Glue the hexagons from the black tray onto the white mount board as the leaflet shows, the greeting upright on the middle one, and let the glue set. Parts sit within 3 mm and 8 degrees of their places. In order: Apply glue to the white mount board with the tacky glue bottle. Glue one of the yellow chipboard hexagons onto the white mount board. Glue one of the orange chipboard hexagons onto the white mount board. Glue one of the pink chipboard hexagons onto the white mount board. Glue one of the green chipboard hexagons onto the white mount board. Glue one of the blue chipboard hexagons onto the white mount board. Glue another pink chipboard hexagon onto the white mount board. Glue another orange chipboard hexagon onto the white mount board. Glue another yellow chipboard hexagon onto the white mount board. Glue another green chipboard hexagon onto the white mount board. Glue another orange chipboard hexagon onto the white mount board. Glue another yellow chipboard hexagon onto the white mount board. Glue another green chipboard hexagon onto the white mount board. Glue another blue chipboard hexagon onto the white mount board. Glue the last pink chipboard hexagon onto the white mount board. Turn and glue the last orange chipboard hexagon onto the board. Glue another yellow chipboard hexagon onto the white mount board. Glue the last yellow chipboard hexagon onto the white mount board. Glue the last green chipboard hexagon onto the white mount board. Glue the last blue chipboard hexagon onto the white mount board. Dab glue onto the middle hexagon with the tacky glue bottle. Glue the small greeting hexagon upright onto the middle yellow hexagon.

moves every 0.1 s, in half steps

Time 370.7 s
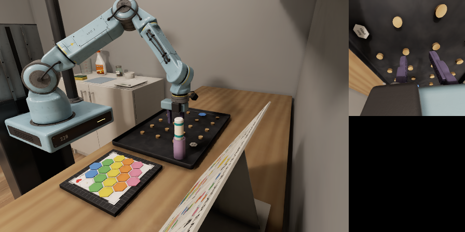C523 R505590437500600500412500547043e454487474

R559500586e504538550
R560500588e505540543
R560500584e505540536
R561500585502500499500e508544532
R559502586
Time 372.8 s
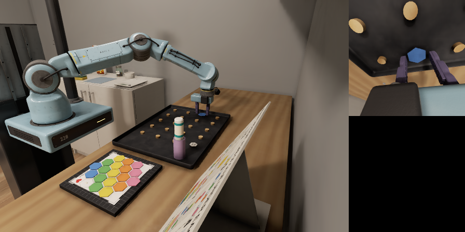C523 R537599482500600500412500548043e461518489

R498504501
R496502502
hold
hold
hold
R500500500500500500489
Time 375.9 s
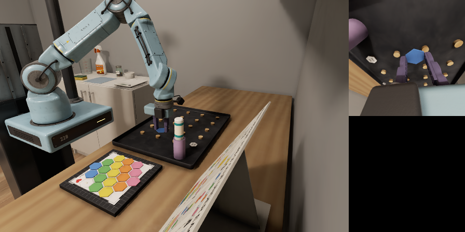C523 R487590420500600501412500547034e451479464

R434500418498502501500
R433500416
R435500417
R434500415500500500500
R434500418
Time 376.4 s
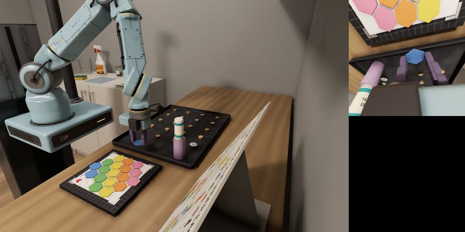C523 R469590397500600500412500548034e449474444

R433500416
R434500418
R435500417
R433500416e482500428
R433502416
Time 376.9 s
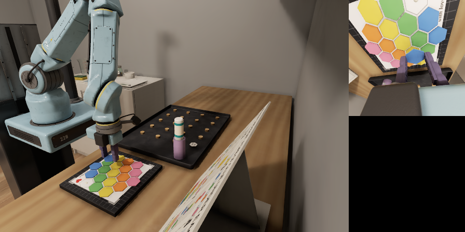C523 R451590374500600500412500548034e445472423

R438510422
R446516432
R459522449
R477522469
R490514485
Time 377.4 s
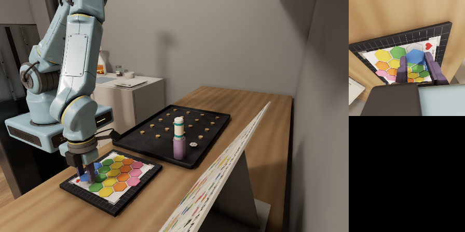C523 R440595361500600501412500548034e441475406

R495506496
hold
hold
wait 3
R501508502
R501516502
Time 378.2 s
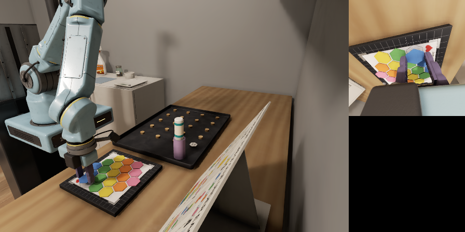C523 R440596360500600500412500548034e441476405

R500516500500498500500
R500510500
R500506500
hold
hold
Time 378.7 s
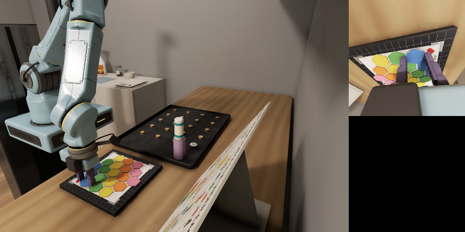C523 R440599361500600500412500547034e442478404

R500500500500500500504
hold
hold
hold
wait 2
R500492500
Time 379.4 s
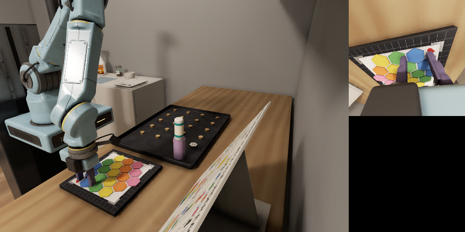C523 R440598361500600500412500547038e442478404

R500482500500500500506
R504466503
R510448506
R526430515
R543420522
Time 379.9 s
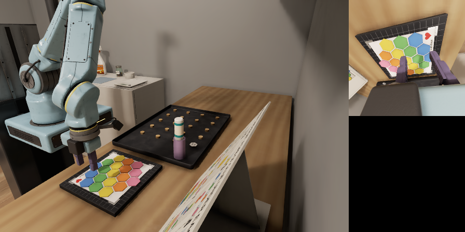C523 R444585363500600500412500547044e440471412

R559424530
R571430535
R580442539
R583450542
R587458544e516504560
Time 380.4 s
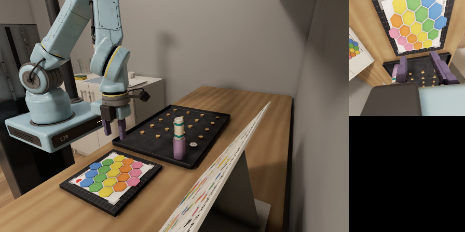C523 R462569372500600500412500547044e440465431

R588464546
R591472547
R592476546
R593482548
R593486548
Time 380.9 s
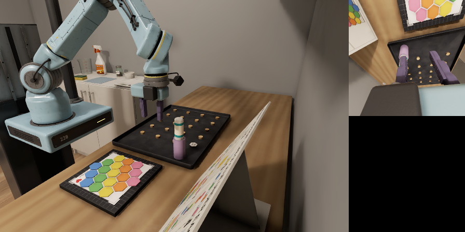C523 R486561384500600500412500547044e445469443

R587490544
R581492541
R563496532
R543500522
R523500513
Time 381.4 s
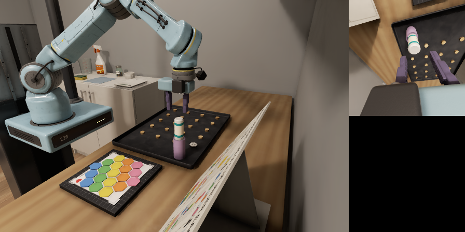C523 R506560394499600500412500547044e452477447

R506502503
hold
hold
hold
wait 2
R498516501
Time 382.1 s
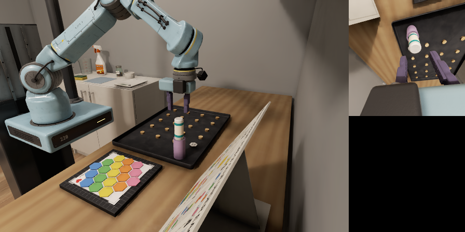C523 R506560394500600500412500547044e452477448

R496534500
R497552499
R500562500
R498562501
R500548500e519526501
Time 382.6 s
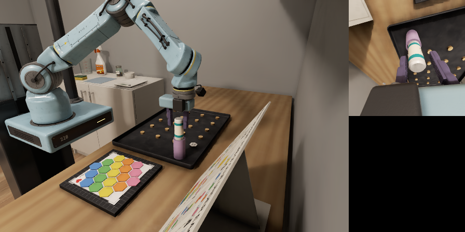C523 R505575395500600500412500547044e456482447

R496530502
R495514503
hold
hold
hold
R501500502500500500482
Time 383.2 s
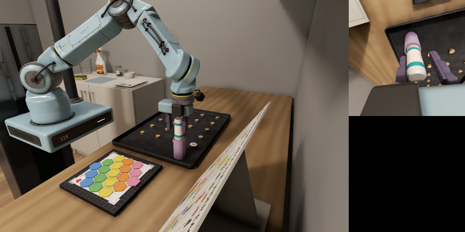C523 R504578395500600500412500547044e457484448

hold
hold
hold
hold
hold
R500500500500500500497
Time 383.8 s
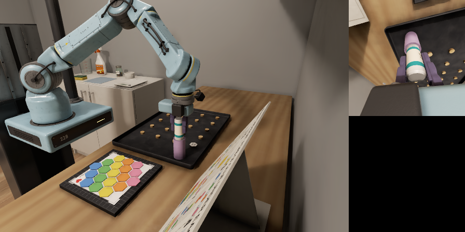C523 R504578395500600500412500547028e457484448

hold
hold
hold
hold
R499488498
R499474498
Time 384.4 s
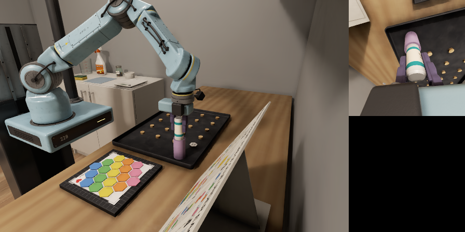C523 R504576395500600500412500547028e457484448

R500454500
R500438500
R500430500
R497432499
R487442493
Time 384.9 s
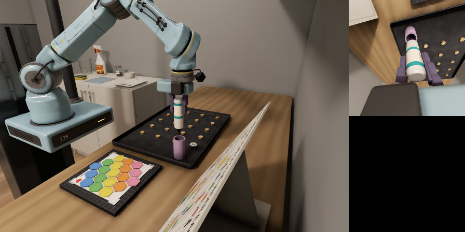C523 R504559395500600500412500547028e452476448

R469456485
R445470473
R420480461
R408492454
R406504455e468470478
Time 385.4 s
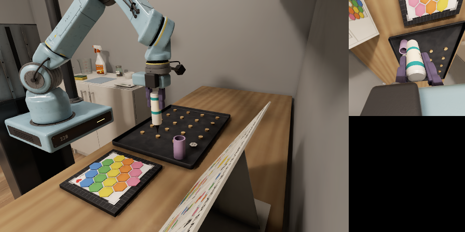C523 R485554386500600500412500547028e442466445

R409514456
R411520457
R413530456
R418538460
R428550466
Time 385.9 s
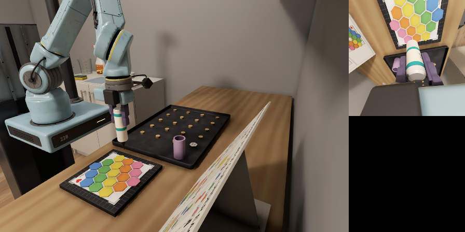C523 R464560375500600500412500547028e436461436

R442554472
R463550481
R484540491
R495522498
R500508500
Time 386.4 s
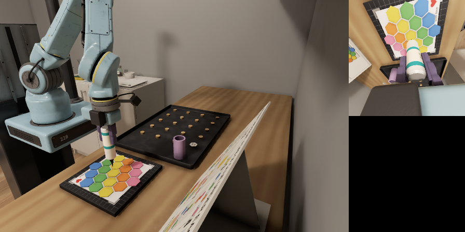C523 R455572371500600500412500547028e439464428

hold
hold
hold
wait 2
R497512499
R496524497
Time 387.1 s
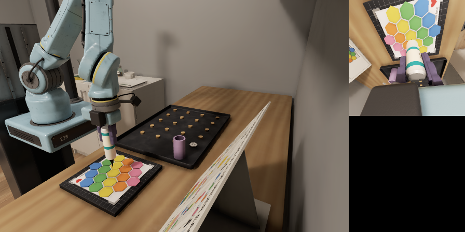C523 R455573371500600500412500547028e439465428

R499526498
R500518500
hold
R500502500
hold
hold
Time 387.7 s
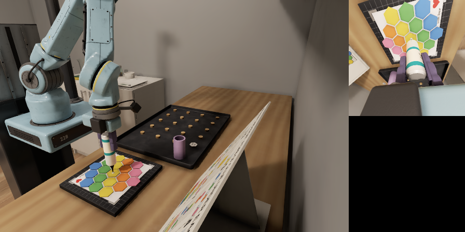C523 R455577371500600500412500547028e441467426

R500488500
R500474500
R506460503
R516450509
R540442520
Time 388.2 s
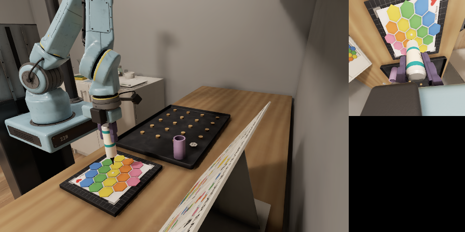C523 R456571371500600500412500547028e438463430

R562436531
R577446538e507500551
R586458543
R591470544
R592478546
